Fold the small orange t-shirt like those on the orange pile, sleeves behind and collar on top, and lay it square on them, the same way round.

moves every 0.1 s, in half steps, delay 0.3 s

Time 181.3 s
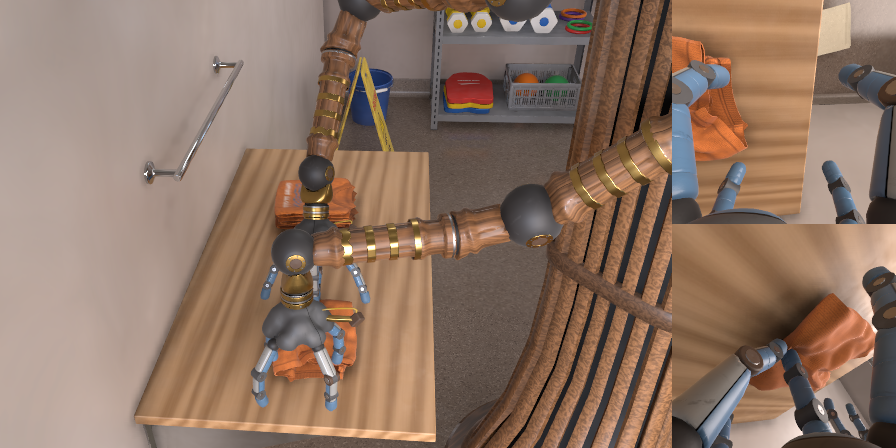C535 R480762548496588453492453412000t500491682i616500677m500509683r384500677e512620642 L476751477499600491564494423161t500590679i589500679m499410679r411500679e581672492

L509468499
L506468500504498499500e493490510
L506468500504498499500
L504466499504500499500
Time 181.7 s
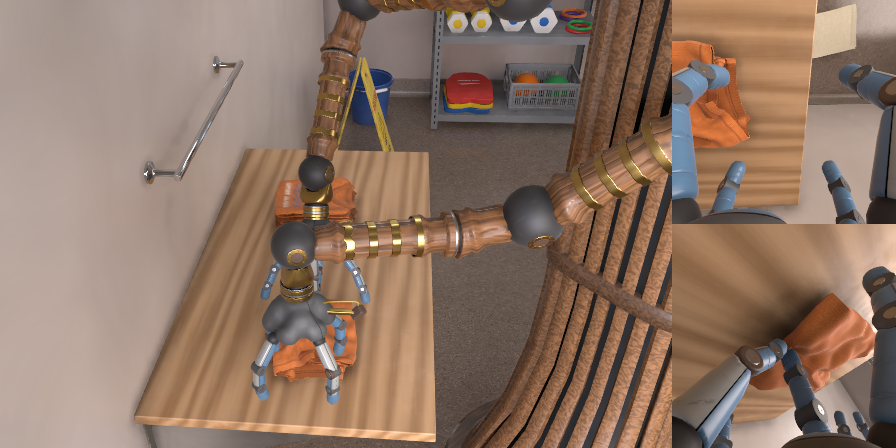C535 R480762548496588453492453412000t500491682i616500677m500509683r384500677e512620642 L477744477499600495564497423160t500590679i589500679m500410679r411500679e581672493

L505470497504500499500
L505476497504500499500
L504482499
L504486501
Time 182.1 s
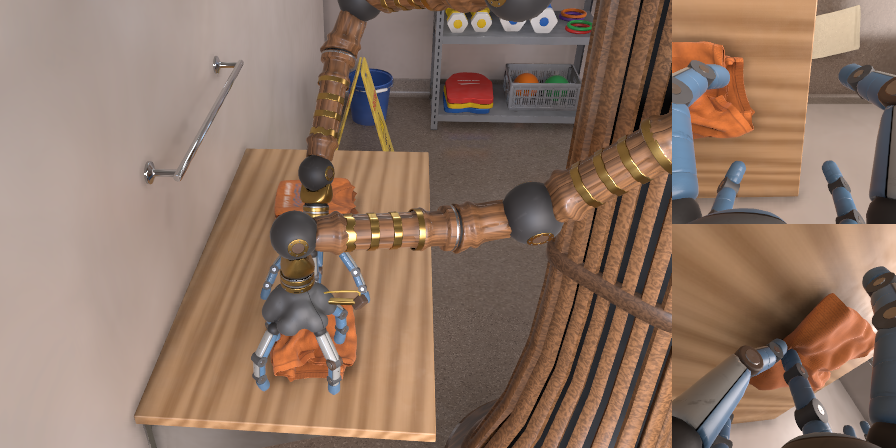C535 R480762548496588453492453412000t500491682i616500677m500509683r384500677e512620642 L477738477499600498565499424160t500590679i589500679m500410679r411500679e581672494

hold
hold
hold
R503492497502500501500 L504496495502502501500
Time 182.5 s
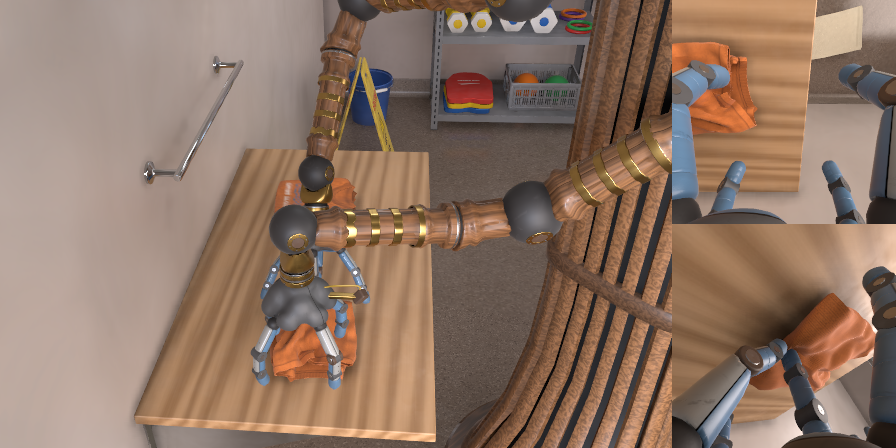C535 R480762548496588453492453412000t500491682i616500677m500509683r384500677e512620642 L477735477500600499564500424160t500590679i589500679m500410679r411500679e581671495

R504486495 L506494494
R504482493504500499500 L507494492500504500500
R505478491504500499500 L507492490500506500500
R503470490506500500500 L509490486500508500500
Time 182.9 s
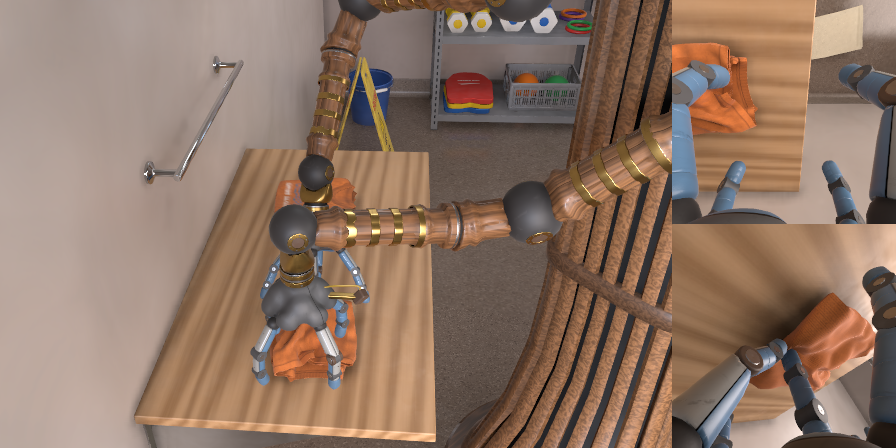C535 R480761548496588454492453412000t500491682i616500677m500509683r384500677e513620642 L478735476500600500564501423160t500590679i589500679m500410679r411500679e581672494

R504464489506500500500 L509490484500508500500
R504464487506500500500 L511490485500510500500
R503464484506500500500 L511490485500510500500
R505464485509500499500 L511490485500510500500
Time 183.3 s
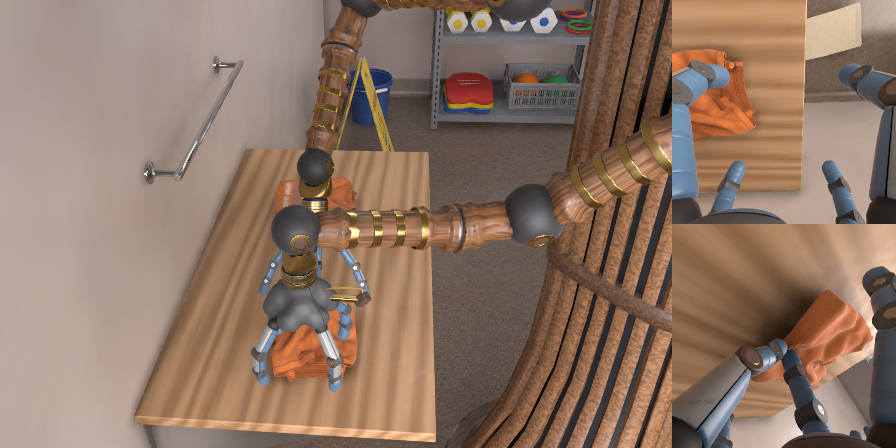C535 R480755546496590458492457410000t500491682i616500677m500509683r384500677e513618644 L479733474500600500559500419160t500590679i589500679m500410679r411500679e582672493

R503464484509500499500 L511490485500508500500
R503464484509500499500 L511492485500508500500
R503462484508500500500 L511492487500508500500
R503464484508500500500 L511492487500508500500
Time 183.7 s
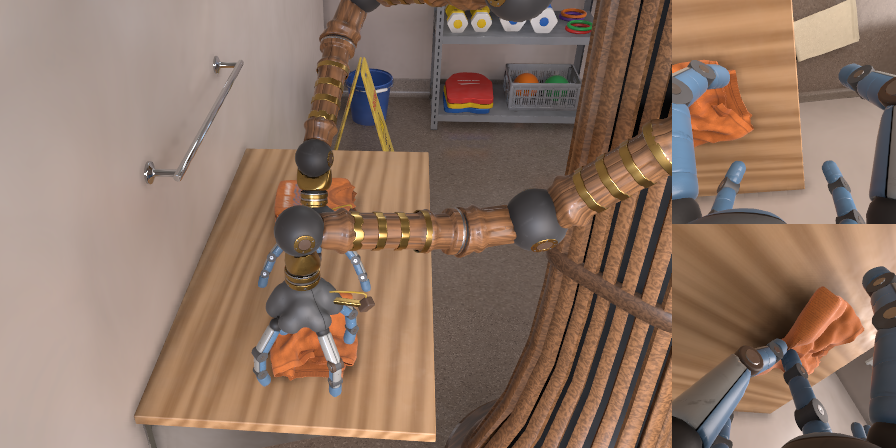C535 R480748543497593463492463408000t500491682i616500677m500509683r384500677e512615643 L481732470500600500553500415160t500590679i589500679m500410679r411500679e583674492

R503464484509500499500 L512492487500508500500
R503464484509500499500 L512492487500506500500
R501464484509500499500 L511492487500506500500
R502464482509500499500 L511492487500508500500
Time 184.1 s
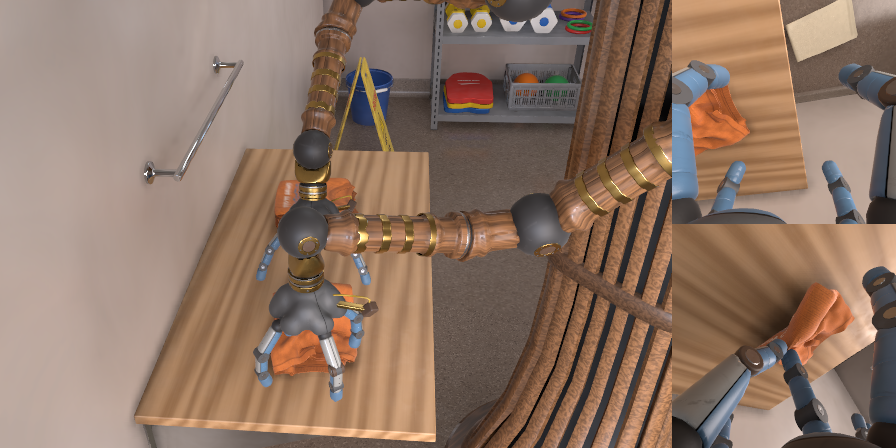C535 R480740540497595469492469405000t500491682i616500677m500509683r384500677e508611641 L482730468500600500548500412160t500590679i589500679m500410679r411500679e584675490

R503464482509500499500 L512492487500508500500e497498501
R503464484509500499500 L512494489500506500500
R503466484509498499500 L511494491500506500500
R500472485508498500500 L509494490500506500500
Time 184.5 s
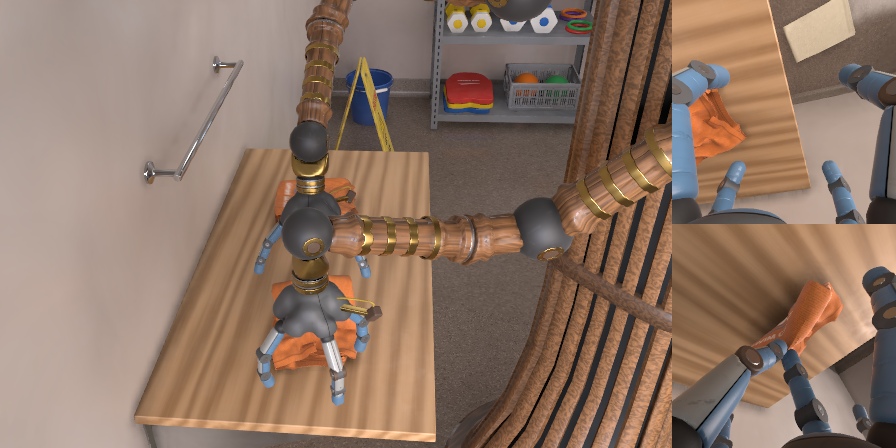C535 R480733537498597475491475403000t500491682i616500677m500509683r384500677e503606638 L484729465500600500543500410160t500590679i589500679m500410679r411500679e585676490

R502476486506500500500 L509494492500506500500
R503480490504500499500 L508496494
R502486492504500499500 L508498496500502500500
hold
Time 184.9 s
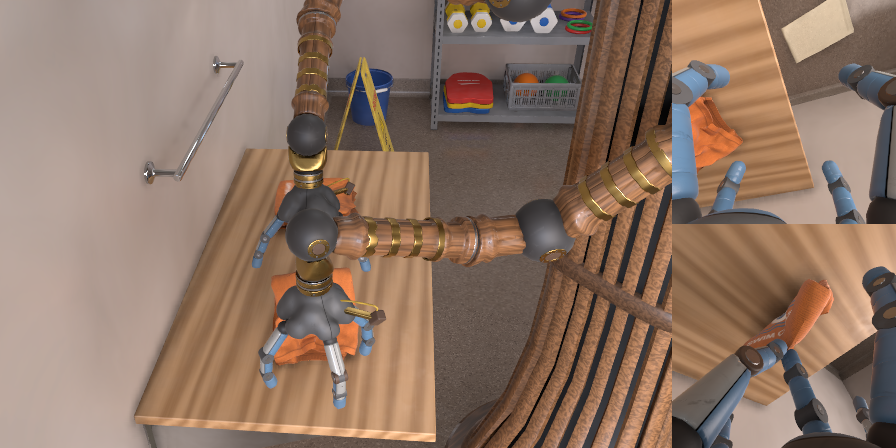C535 R480726534499598481492481402000t500491682i616500677m500509683r384500677e498602634 L486728463500600500538500408160t500590679i589500679m500410679r411500679e586677489

hold
R504498501
hold
hold
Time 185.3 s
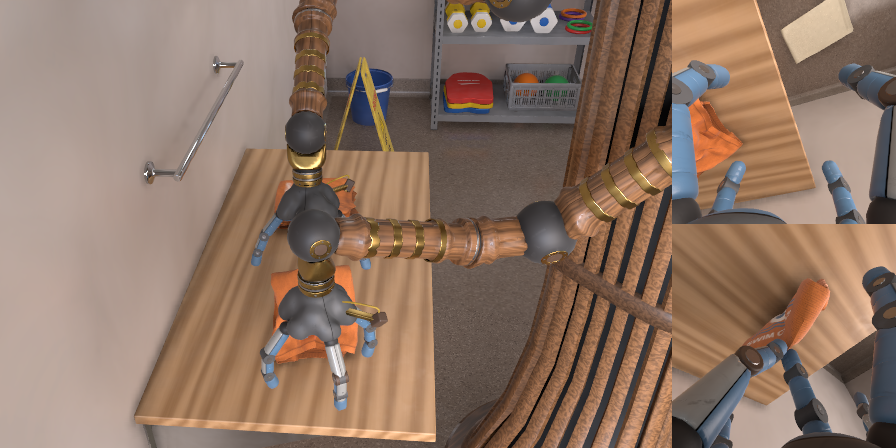C535 R480725533499599483491483402000t500491682i616500677m500509683r384500677e497601632 L486728462500600500538500407160t500590679i589500679m500410679r411500679e586678489

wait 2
R503492497e494492494
R503486497 L505498497500502500500
R504482495502500501500 L506496495
R504478493504502499500 L508496496500502500500
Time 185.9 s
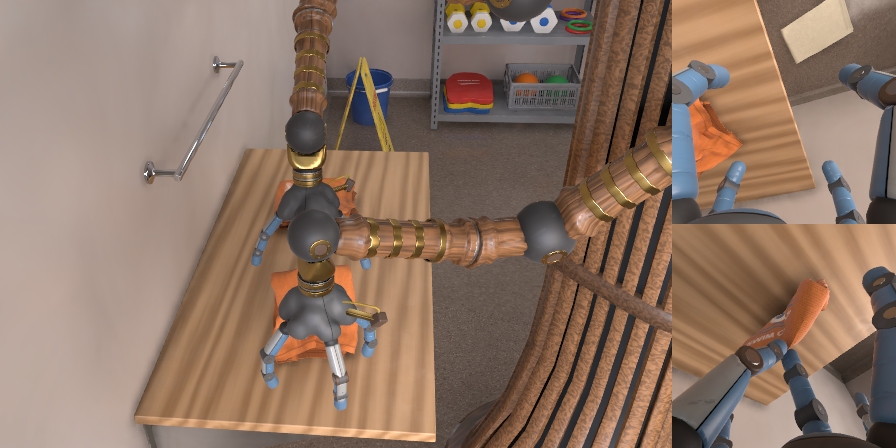C535 R480725533499599483491483402000t500491682i616500677m500509683r384500677e497600632 L486728462500600500538500407160t500590679i589500679m500410679r411500679e586678489

R505474491504502499500 L509498497500504500500
R506470489504502499500 L510498495500504500500
R504466489506502500500 L511496493500504500500
R504464489506502500500 L511496493500506500500
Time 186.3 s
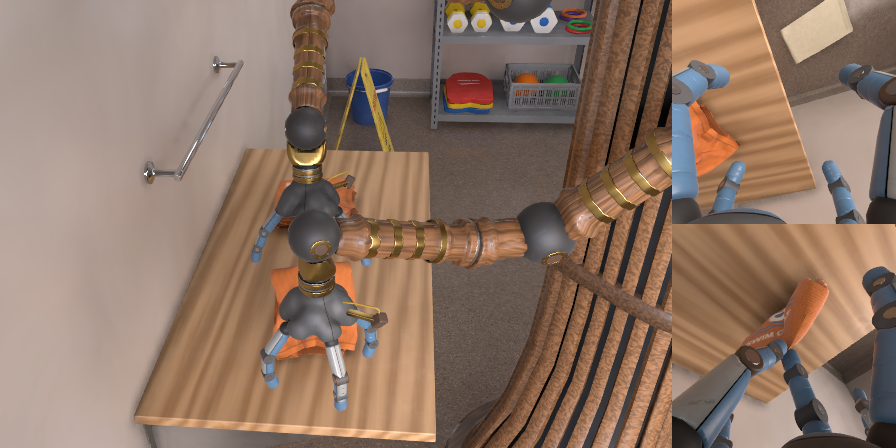C535 R480721532499599485490485402000t500491682i616500677m500509683r384500677e495597630 L487728462500600500536500407160t500590679i589500679m500410679r411500679e586679488

R506464489506502500500 L511496493500506500500
R505464491507502498500 L511496493500506500500
R503464490507502498500 L509496492500506500500
R505466491506502500500e484474476 L509496492500506500500
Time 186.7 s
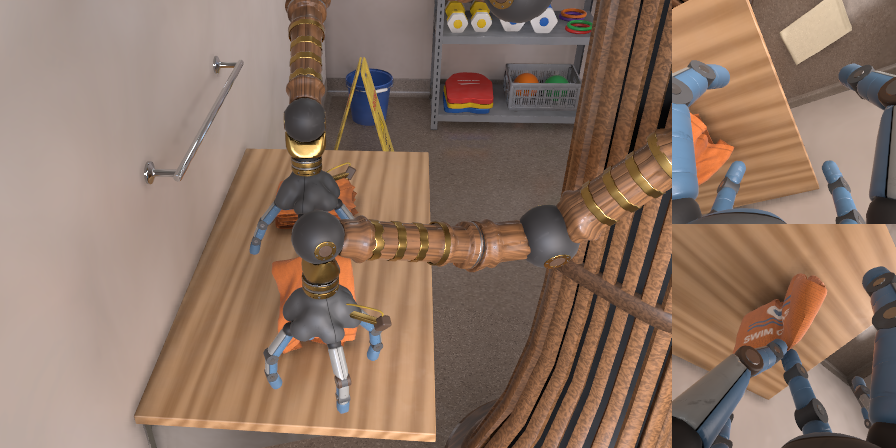C535 R480714530499599489489489401000t500491682i616500677m500509683r384500677e492592627 L489727460500600500532500405160t500590679i589500679m500410679r411500679e588680487

R504468493506502500500e486472479 L510496495500506500500
R503470497507504498500 L510496495500506500500
R503472499504512499500 L510496495500504500500
R503474499504520499500 L511496493500504500500
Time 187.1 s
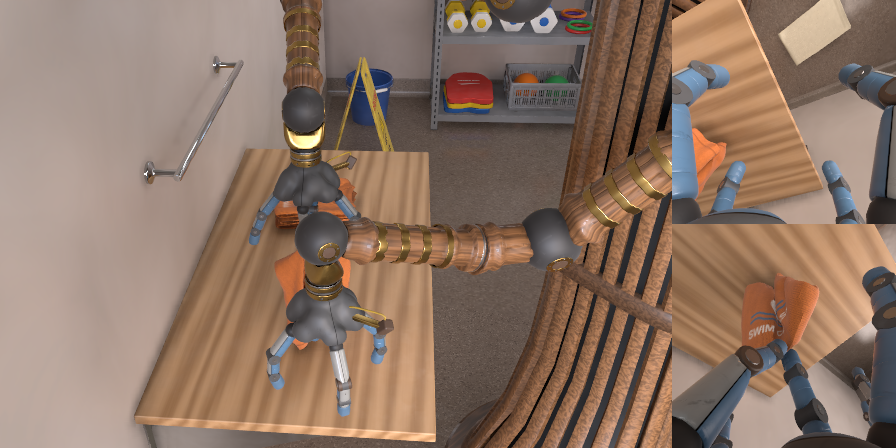C535 R481706528499600494487494401000t500491682i616500677m500509683r384500677e489586623 L490727459500600500527500404160t500590679i589500679m500410679r411500679e588680486

R504474499503524499500 L509494492499506502500
R503476499503526499500 L507494492499506502500
R503478499503528499500 L509496492500506500500
R504480499502528501500 L509496492500506500500
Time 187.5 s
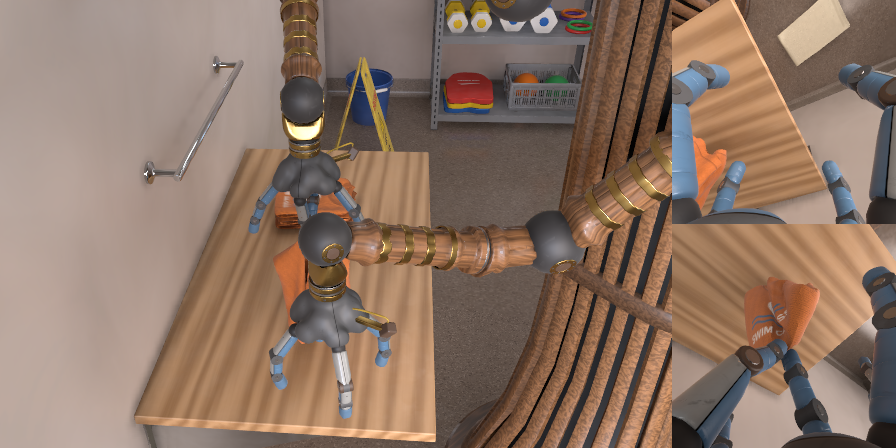C535 R481701528500600497474497403000t500491682i616500677m500509683r384500677e489583622 L492726457500600500523500403160t500590679i589500679m500410679r411500679e590681485

R504482499502528501500e500494500 L508496494500504500500
R503482499503528499500e497492495 L508496496500504500500
R503484499503526499500 L508496496500504500500
R503488499502526501500 L507498498500504500500
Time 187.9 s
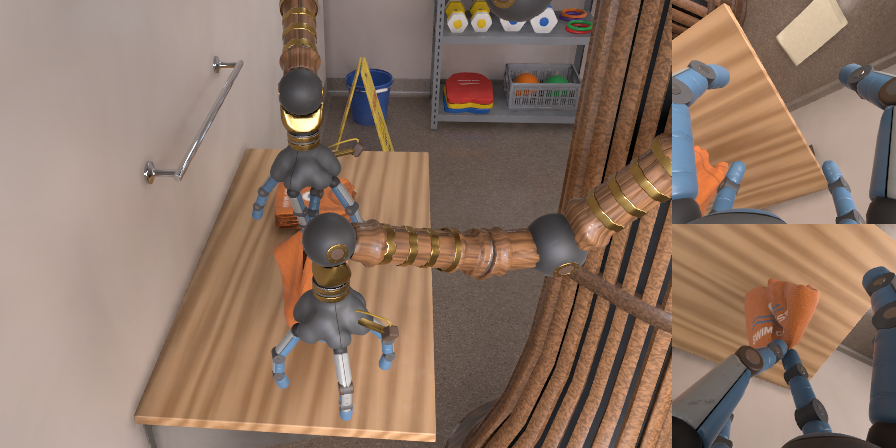C535 R481697528500600499454499411000t500491682i616500677m501509683r384500677e489582623 L493725456500600500519500402160t500590679i589500679m500410679r411500679e590682485

R504488501500528500500 L504498499500504500500
R504488501500528500500 L506498500
R504490501500528500500 L506498500500502500500
R504490501500526500500
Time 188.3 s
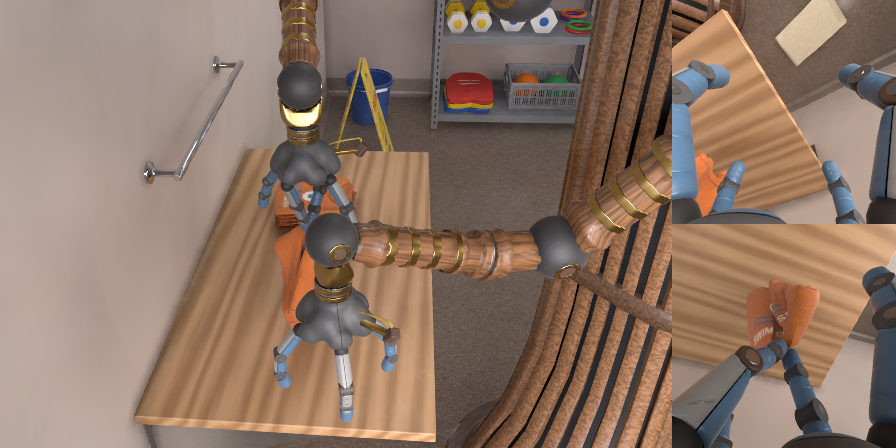C535 R481694528500600500439500421000t500491682i616500677m501509683r384500677e490581623 L494725455500600500517500401160t500590679i589500679m500410679r411500679e591682484

R503490503500526500500 L504498499500504500500
R504492501500526500500e503500505 L504498499
R504494501500522500500
R504496501500520500500 L504498499502502501500
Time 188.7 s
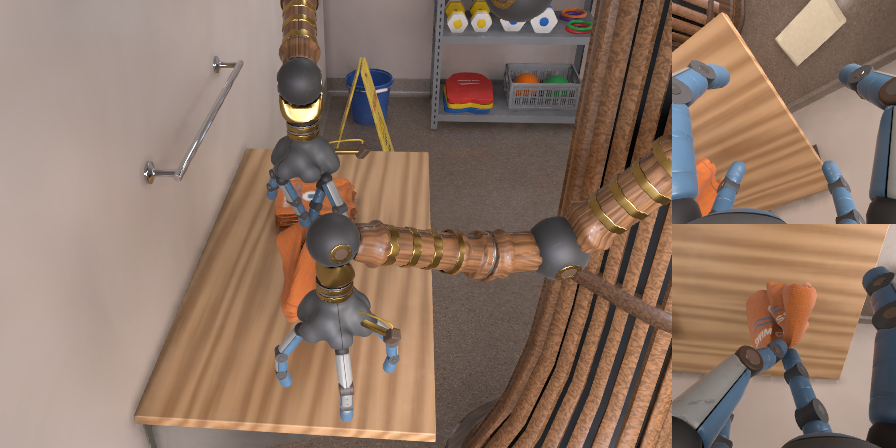C535 R481692529500600500422500437000t500492682i616500677m501509683r384500677e491582624 L494725455500600500514500401160t500590679i589500679m500410679r411500679e591683484

R504496501500518500500
R504496501500514500500 L504498499
R504498501502510501500
R504498501501508503500
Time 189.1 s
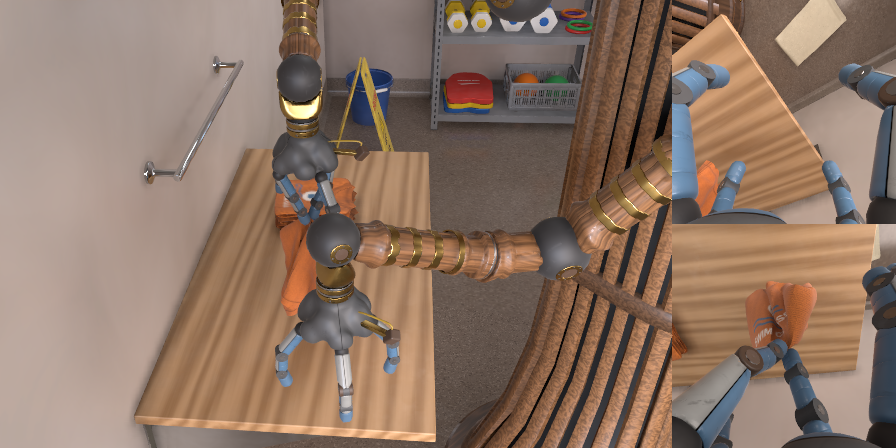C535 R481692529501600500413500451000t500492682i616500677m501509683r384500677e491582625 L494725455500600500513500401160t500590679i589500679m500410679r411500679e591683484

hold
hold
hold
L503498499500502500500
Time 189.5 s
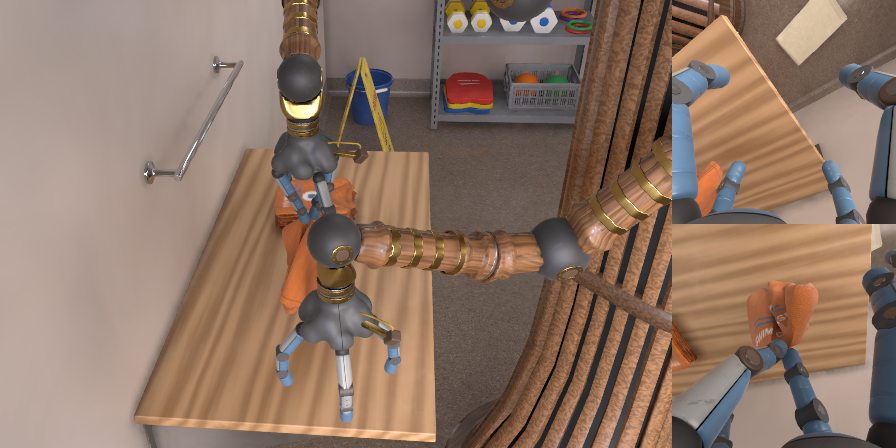C535 R481692529500600500410500456000t500492682i616500677m501509683r384500677e491583625 L494725455500600500513501401160t500590679i589500679m500410679r411500679e591683484

hold
hold
L504500501
hold
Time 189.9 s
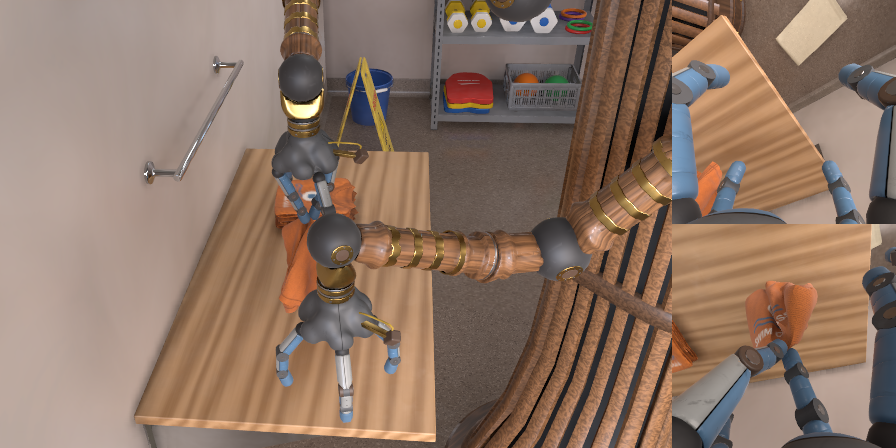C535 R481692529500600500410500456000t500492682i616500677m501509683r384500677e491583625 L494725455500600500512500401160t500590679i589500679m500410679r411500679e591683483

hold
hold
R503498497 L503498497
R502498494 L504498493 B499499499
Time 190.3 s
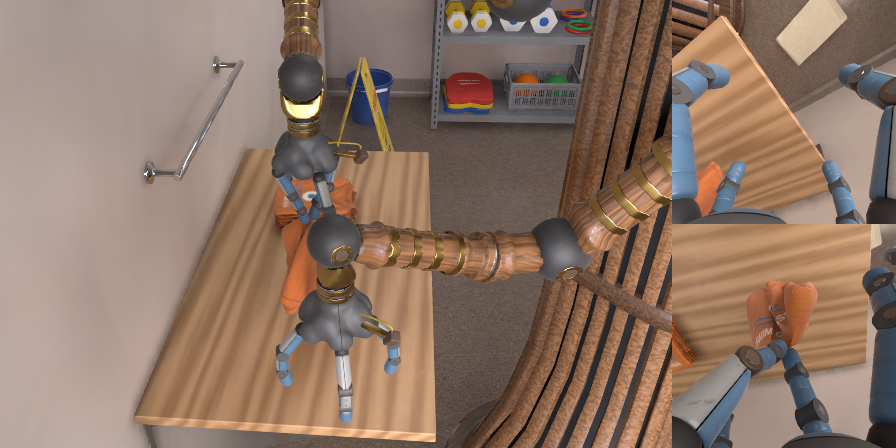C535 R481692529500600500410500456000t500492682i616500677m501509683r384500677e491583625 L494725455500600500512500401160t500590679i589500679m500410679r411500679e591683483

R503498490 L505498491500498500500 B499498498
R504498489 L507498490 B498497497
R503498484500498500500 L506498487 B498497497
R503498482 L508498482499498502500 B497496496
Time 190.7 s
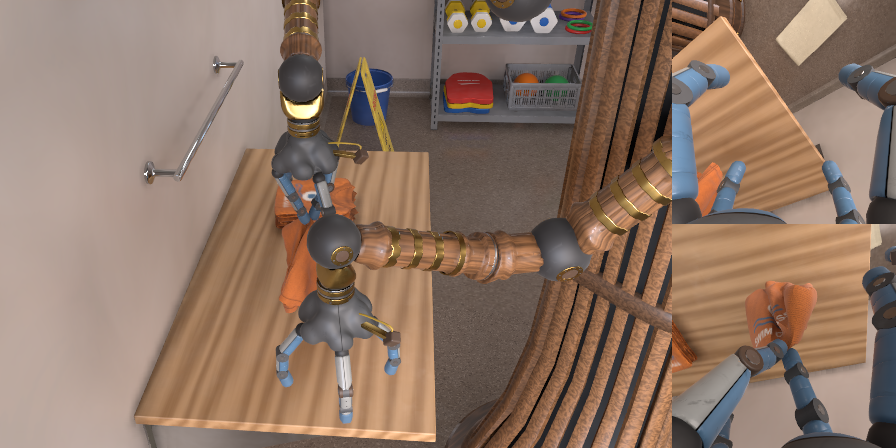C535 R481692529500600500410500456000t500492682i616500677m501509683r384500677e491583625 L495725455500600501512501401160t500590679i589500679m500410679r411500679e591683484

R503496478500498500500 L509498478 B497495495
R504496474e482502476 L510498474500498500500 B496494494
R503498470500498500500e479500473 L509498471 B496494494
R504498468500496500500 L510498469500496500500 B495493493
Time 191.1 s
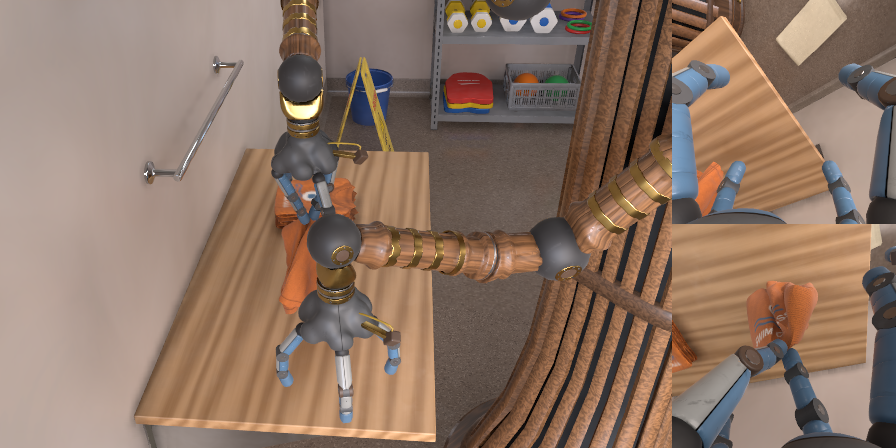C535 R481692529500600500410500456000t500492682i616500677m501509683r384500677e489584626 L495725455499600500512500401160t500590679i589500679m500410679r411500679e591684485

R505498464 L511500466e493498496 B495492492
R504498461497496501500 L513498464498496499500 B494491491
R502498461 L513498464498496499500 B494491491
R503498457500496500500 L513498460500496500500 B493490491
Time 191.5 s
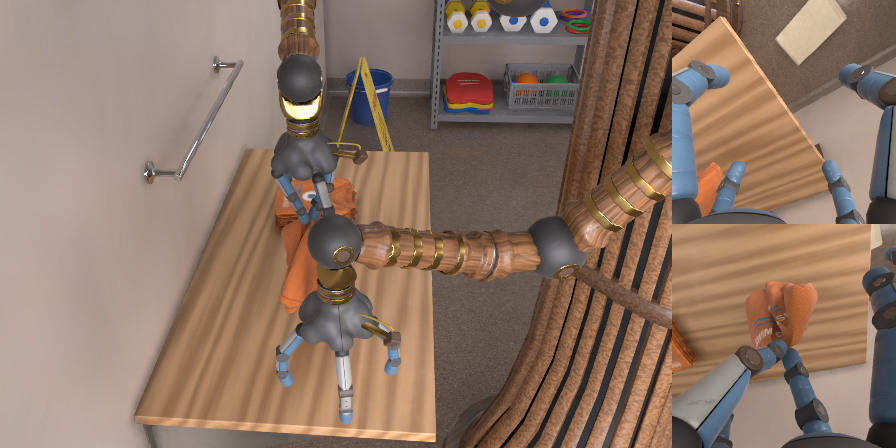C535 R481692529500600501410500456000t500492682i616500677m501509683r384500677e487584626 L494725455500600501512501401160t500590679i589500679m500410679r411500679e590684487

R506498454500496500500 L514498454500496500500 B493490490
R505498451500496500500 L515498452500496500500 B493489489
R504496449500496500500e473502452 L516498450500496500500 B493489488
R504496447500496500500 L514498450500496500500 B492488488
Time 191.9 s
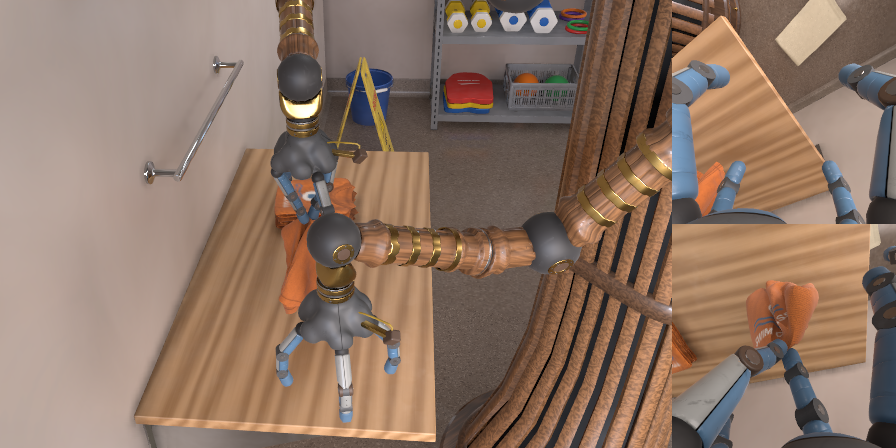C535 R481692529500600500410500456000t500492682i616500677m501509683r384500677e484587627 L494725455500600500512500401160t500590679i589500679m500410679r411500679e588684491

R504498447499494502500 L516498448500494500500 B492488488
R505498445499494502500 L519498447 B491488488
R504498440500496500500 L517498445499494502500e492498487 B491487487
R505498439500496500500 L518498443499494502500 B491487487
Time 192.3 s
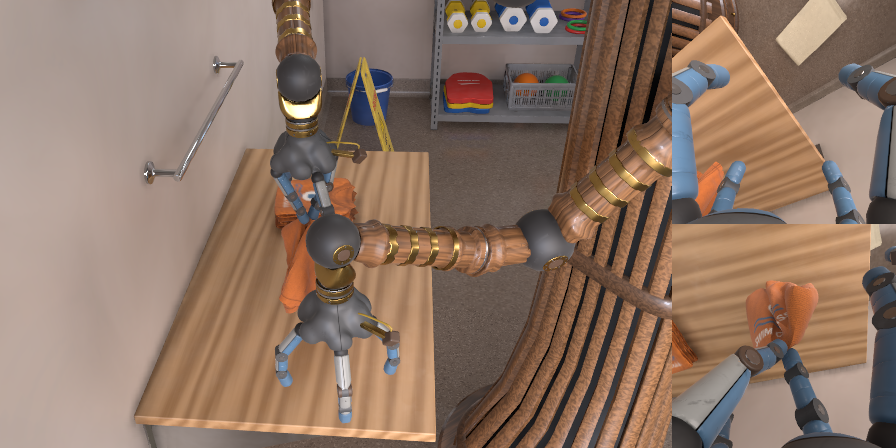C535 R480692529500600500410500456000t500492682i616500677m501509683r384500677e482588628 L494725455500600501512500401160t500590679i589500679m500410679r411500679e587685494

R504498440499494502500 L516498442498494499500 B491487486
R503498438499494502500e478508443 L517500440498494499500 B491486486
R505496437498494499500e476508438 L519498441500494500500 B491485486
R505496437498494499500e480508437 L519498441500494500500 B490486486
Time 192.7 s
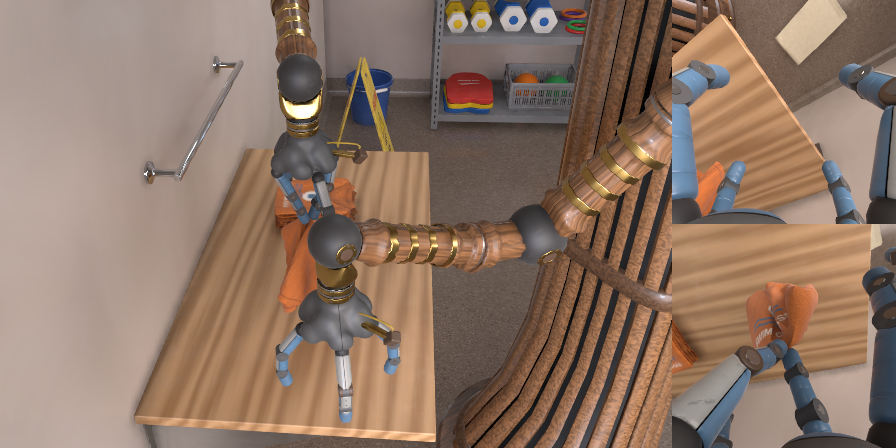C535 R481692529500600500410500456000t500492682i616500677m501509683r384500677e481590629 L494725455499600500512501401160t500590679i589500679m500410679r411500679e584685499

R503498436499494502500e480508437 L517498438 B490486486
R506498435499494502500e482514436 L519498439500496500500 B490486486
R506498435e484510438 L520498437500494500500 B490486485
R503498436500496500500 L517498438497492501500 B490486485
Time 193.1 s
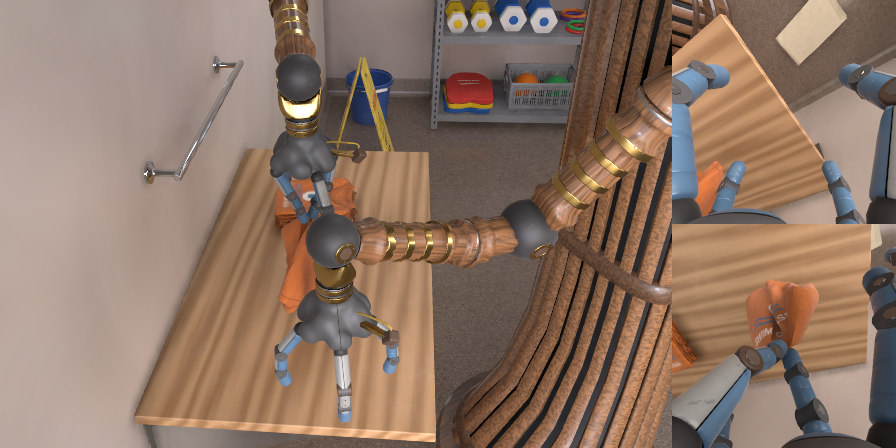C535 R480692530500600500410500456000t500492682i616500677m501509683r384500677e480591629 L494725456500600500512500401160t500590679i589500679m500410679r411500679e582685504

R503498438500494500500 L517500440497494501500 B491486486
R503496438497494501500 L517498440500494500500 B491486486
R503498436497494501500 L519498441500494500500e484490478 B491486486
R505498437500494500500 L519498441500496500500e485490481 B491486486
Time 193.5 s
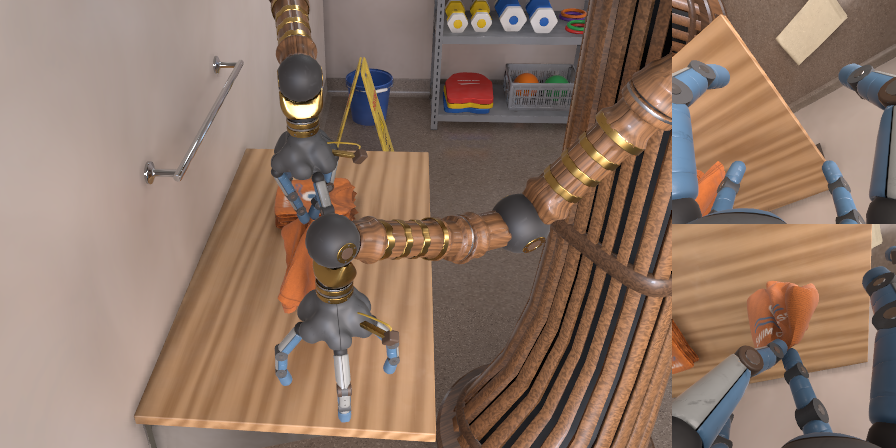C535 R480692530500600500410500457000t500492682i616500677m501509683r384500677e481593630 L494725456500600500512500401160t500590679i589500679m500410679r411500679e579685509

R507498439500494500500 L518498443500496500500 B491486486
R504498440499494502500e493504437 L518500443498494499500 B490486486
R503498442499496502500e494502439 L517500445497494501500 B491487487
R505496445499496502500 L517498445499494502500 B492488488
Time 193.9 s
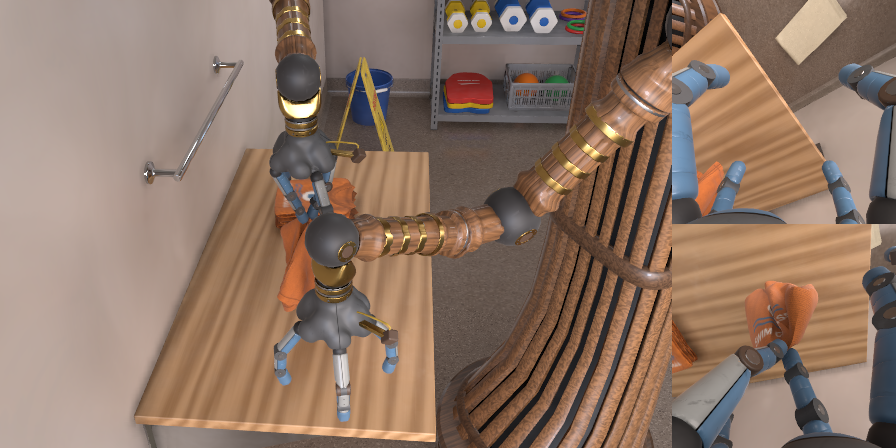C535 R480692530500600500410501456000t500492682i616500677m501509683r384500677e483595631 L493725456500600501511501401160t500590679i589500679m500410679r411500679e576684514

R505498445500496500500 L515498446500494500500 B492488488
R503500444500496500500 L514500448 B492488488
R502496448497496501500 L513498452500496500500 B492489489
R502496453497494501500e499506449 L514498456 B493489489
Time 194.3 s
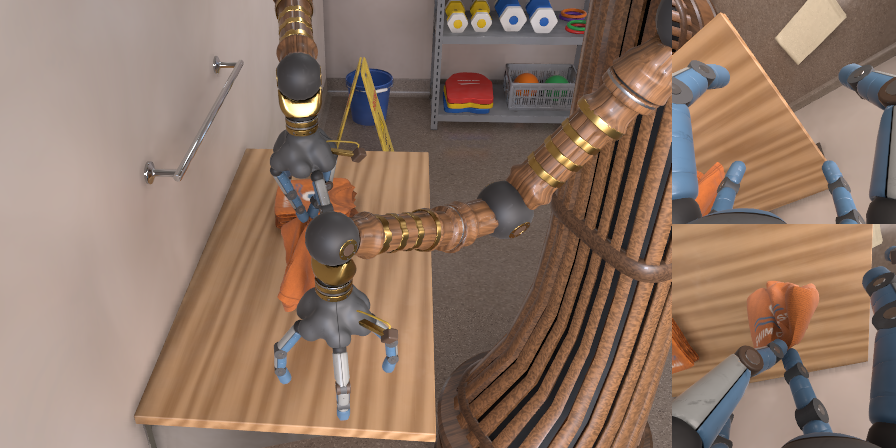C535 R480692530500600500410500457000t500492682i616500677m501509683r384500677e486596631 L494725456500600500512500401160t500590679i589500679m500410679r411500679e574683517

R506498456e499500449 L513498458499496502500 B493490489
R504498459499496502500 L513498460497496501500e486492485 B493490490
R502498461 L512498462498496499500 B494491491
R501496463500498500500 L511496464500496500500 B495492492
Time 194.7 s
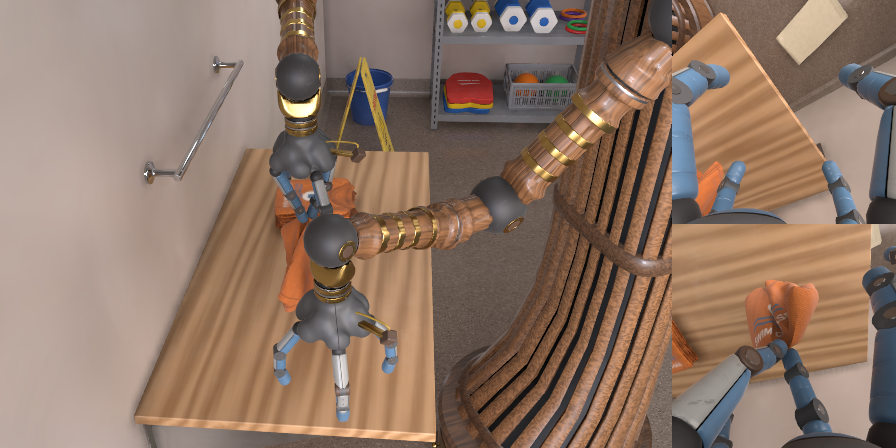C535 R480692530500600500410500457000t500492682i616500677m501509683r384500677e489596632 L493725456500600501511501401160t500590679i589500679m500410679r411500679e571682520

R502500467500496500500 L510500468500496500500 B495492492
R504500468 L510500469 B495492493
R504498474 L508498473 B495494494
R503498476499498502500 L507496477500498500500 B496495494
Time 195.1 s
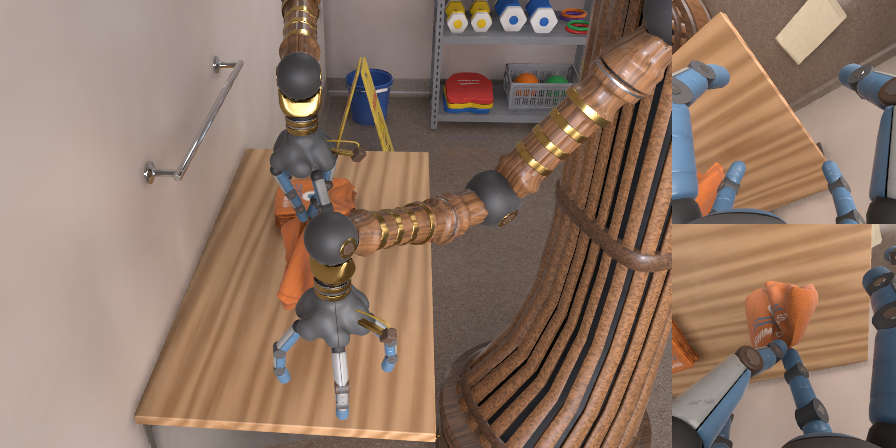C535 R480692531500600500410500457000t500492682i616500677m501509683r384500677e492597632 L493725457500600501512501401160t500590679i589500679m500410679r411500679e569681523

R503496478 L509496480500496500500 B497495495
R502498480500498500500 L507498483 B497495496
R500498485 L504500487 B497496497
R503498490 L503498490 B498498497
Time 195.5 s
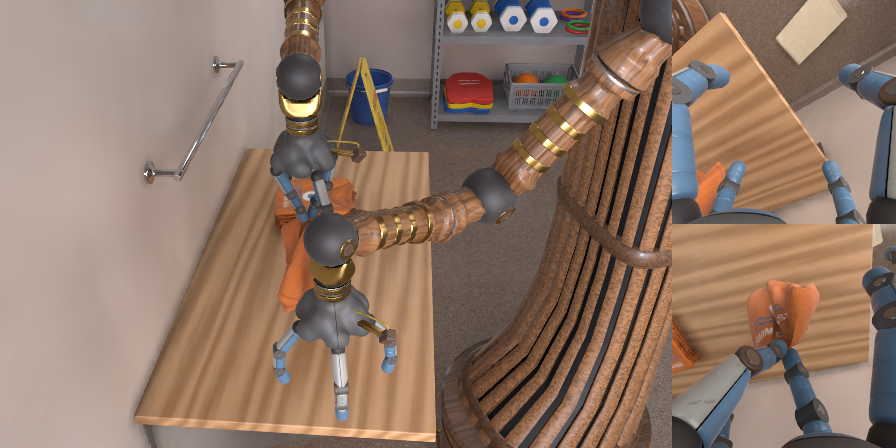C535 R480692531499600500410500457000t500492682i616500677m501509683r384500677e494598632 L493725457500600501511501401160t500590679i589500679m500410679r411500679e568680525

R504496495 L504498493 B499498498
R503498497
hold
R502498501
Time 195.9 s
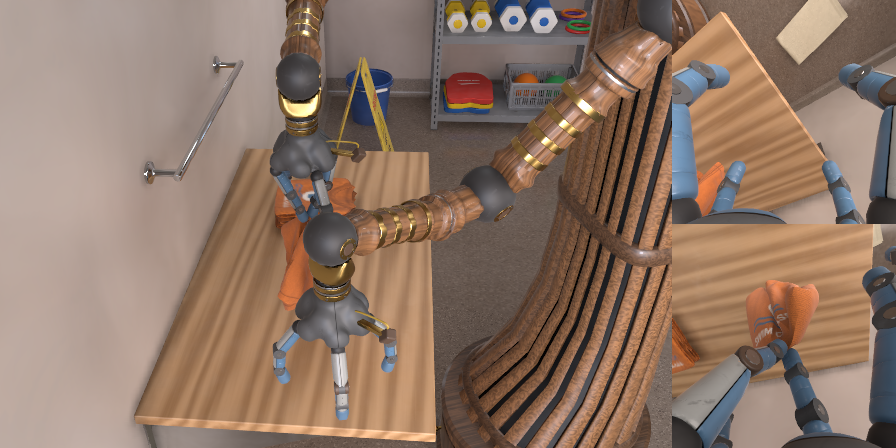C535 R480692531500600500410500457000t500492682i616500677m501509683r384500677e495599632 L493725457500600501511501401160t500590679i589500679m500410679r411500679e568680525

R502498501500498500500
L504498501
hold
hold
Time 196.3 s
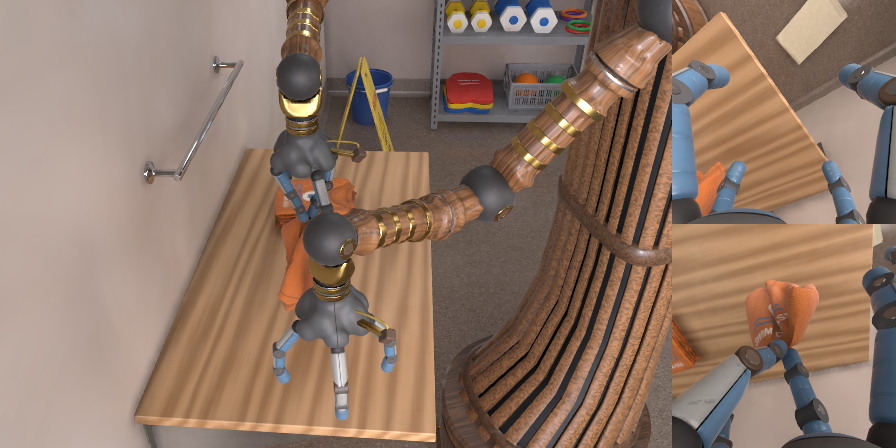C535 R480692531500600500410500457000t500492682i616500677m501509683r384500677e495599632 L493725457500600500511500401160t500590679i589500679m500410679r411500679e568680525

hold
hold
hold
hold
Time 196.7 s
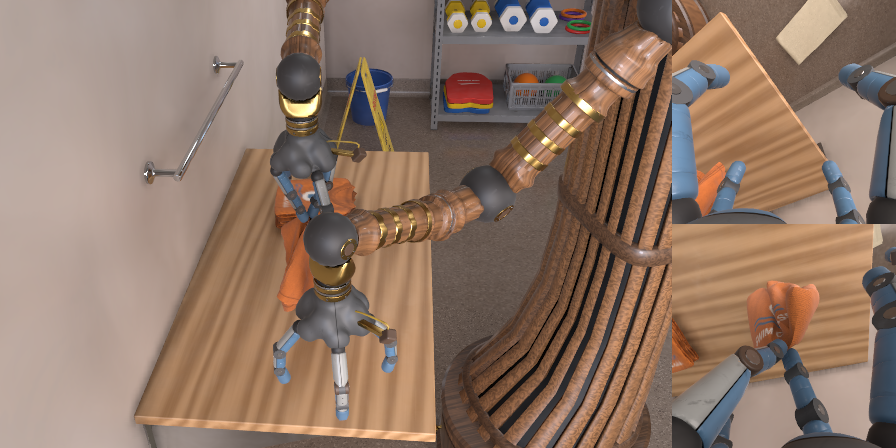C535 R480692531500600500410500456000t500492682i616500677m501509683r384500677e495599632 L493725457500600500511500401160t500590679i589500679m500410679r411500679e568680525

hold
R508500507
R517502514500502500500
R527504521
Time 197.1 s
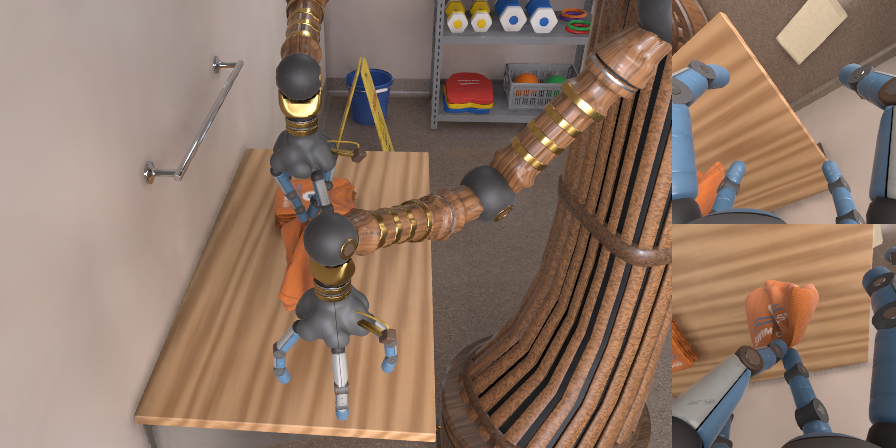C535 R480692531500600500410500456000t500492682i616500677m501509683r384500677e495599632 L493725457500600501511500401160t500590679i589500679m500410679r411500679e568680525

R531504527500504500500
R540506533500504500500
R545508537500504500500e499504529
R546510540500506500500e500502534
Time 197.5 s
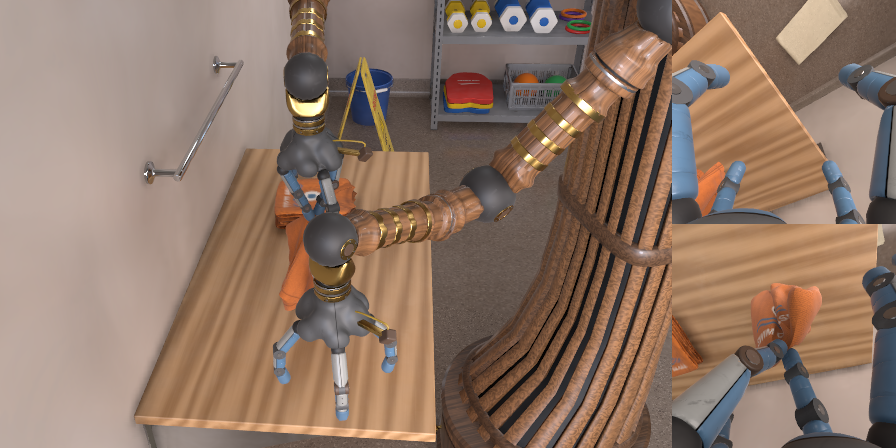C535 R485693535500600500409500458000t500492682i616500677m501509683r384500677e495599636 L493725457500600501511501401160t500590679i589500679m500410679r411500679e568680525

R548510540501506498500e501504532
R548510540501506498500e501506530
R548510540500506500500e502508534
R548510540500504500500e502508532
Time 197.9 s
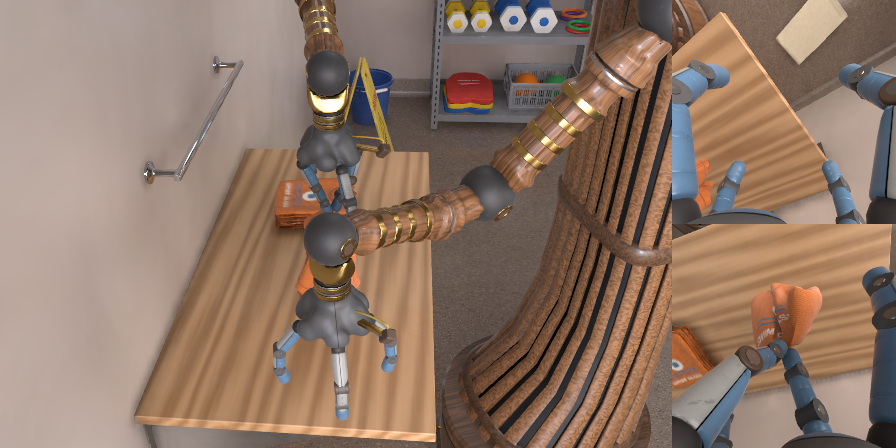C535 R496696544500600500407500462000t500492682i616500677m501509683r384500677e495599644 L493725457500600501511501401160t500590679i589500679m500410679r411500679e568680525

R548510540501504498500e503508530
R549510538501506498500e503508530
R549510538501506498500e504508528
R549510538501506498500
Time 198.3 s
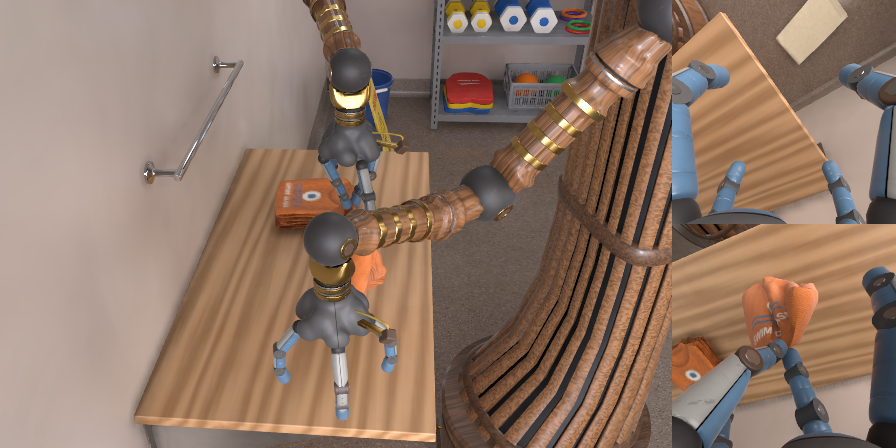C535 R506698552500600500406500466000t500492682i616500677m501509683r384500677e495600652 L493725457500600501511501401160t500590679i589500679m500410679r411500679e568680525

R549508538500506500500
R549510538500504500500
R547510538503504499500
R542508534503504499500e504508520
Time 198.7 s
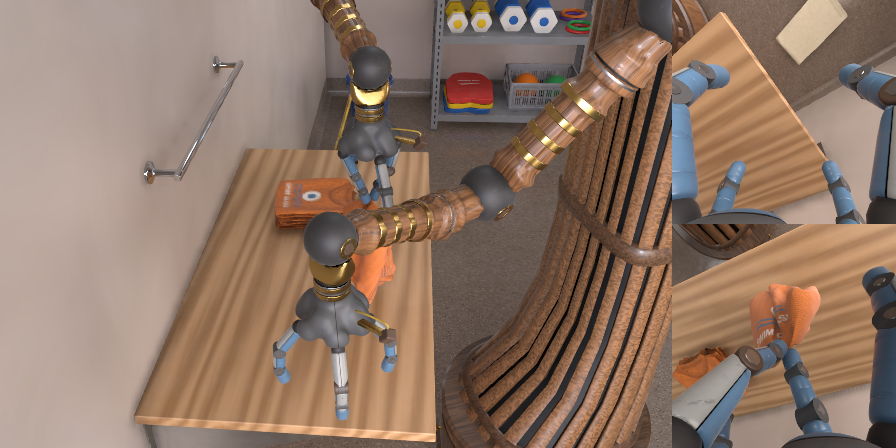C535 R515700560500600499405499470000t500492682i616500677m502509683r384500677e496602659 L493725457500600501511501401160t500590679i589500679m500410679r411500679e568680525

R535506528500504500500e503500516
R527506521500504500500
R520504515
hold
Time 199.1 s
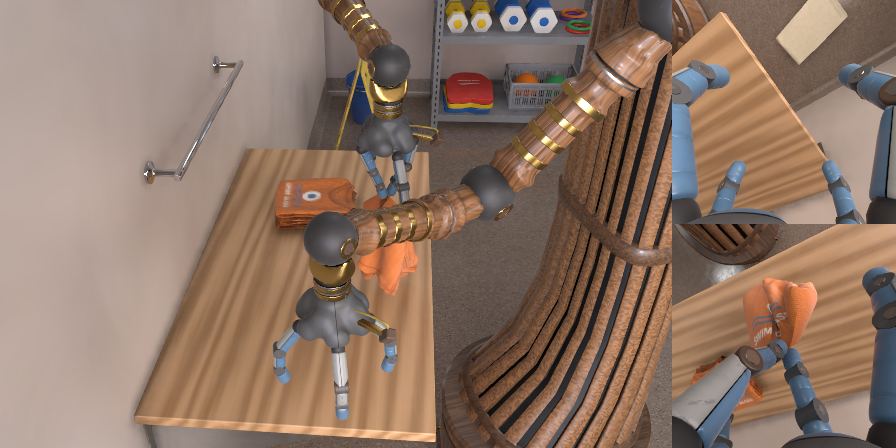C535 R524702568500600500404500473000t500492682i616500677m502509683r384500677e497604664 L493725457500600500511500401160t500590679i589500679m500410679r411500679e568680525

R504498501
hold
hold
hold
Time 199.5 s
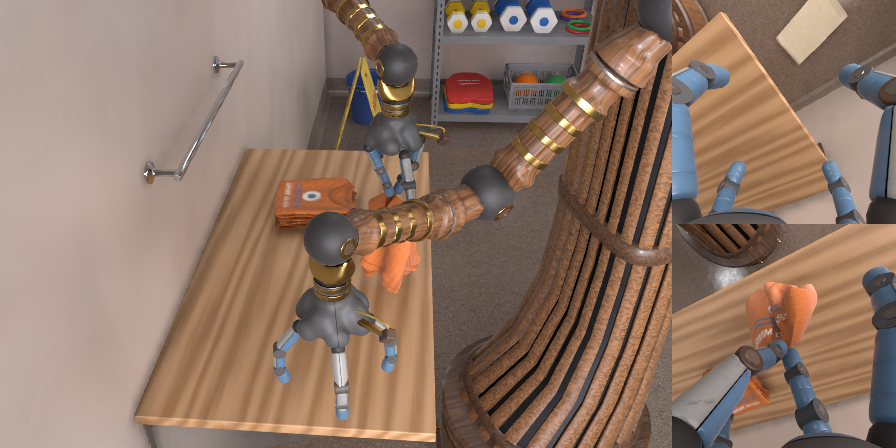C535 R526703569500600500404500473000t500492682i616500677m502509683r384500677e497604665 L493725457500600500511500401160t500590679i589500679m500410679r411500679e568680525

hold
R501500503
hold
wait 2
R504498501
